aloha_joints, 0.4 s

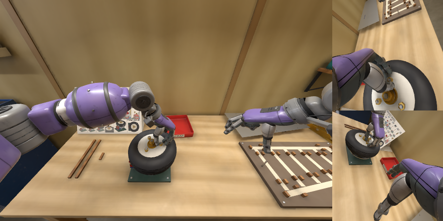R joints 48 64 -2 123 87 -87 -7, 416 -266 1070, 0 0 -100, 70 71 0, 96, tips 15 -12 123, 23 106 124, 6 106 125, -10 40 66. L joints 106 32 -82 104 82 -73 8, 465 19 997, -11 23 -97, -43 87 25, 20, tips 15 -30 125, 24 -66 125, 6 -64 126, -10 -40 66. Torso joints 455. Base. Head 0 34. Camera 164 0 1359, 83 0 -56, 0 -100 0
[1.850, 0.565, -1.440, 1.818, 1.426, -1.269, 0.140, 0.21, 0.015, -0.030, 0.125, 0.024, -0.066, 0.125, 0.006, -0.064, 0.126, -0.010, -0.040, 0.066, 0.844, 1.120, -0.029, 2.150, 1.520, -1.512, -0.120, 1.00, 0.015, -0.012, 0.123, 0.023, 0.106, 0.124, 0.006, 0.106, 0.125, -0.010, 0.040, 0.066, 0.455, 0.000, 0.000, 0.000, 0.001, 0.600]

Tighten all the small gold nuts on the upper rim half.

[1.848, 0.564, -1.443, 1.816, 1.423, -1.270, 0.138, 0.05, 0.015, -0.035, 0.125, 0.024, -0.056, 0.126, 0.006, -0.054, 0.126, -0.010, -0.040, 0.065, 0.844, 1.120, -0.029, 2.149, 1.520, -1.513, -0.121, 1.00, 0.015, -0.012, 0.123, 0.023, 0.106, 0.125, 0.007, 0.107, 0.125, -0.010, 0.040, 0.066, 0.455, 0.000, 0.000, 0.000, 0.001, 0.600]
